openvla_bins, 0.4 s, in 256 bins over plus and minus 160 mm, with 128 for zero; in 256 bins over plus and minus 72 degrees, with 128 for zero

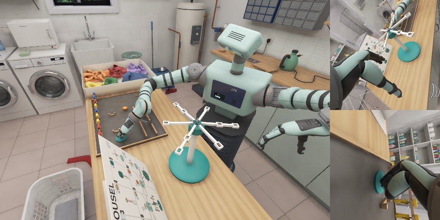R -233 143 842, -49 62 62, -45 43 -78, 0, tips 18 37 67, 14 42 105, 5 37 63. L 324 105 437, -2 81 59, 97 15 -17, 81, tips 13 10 103, 18 -89 104, 3 -90 105. Base. Camera 647, 2 -80 -60

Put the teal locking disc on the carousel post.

148 99 100 124 136 118 0 128 128 128 128 128 128 128 128 128 128 128 128 128 128 128 255 128 128 128 128 128 128 128 128 128 128 128 128
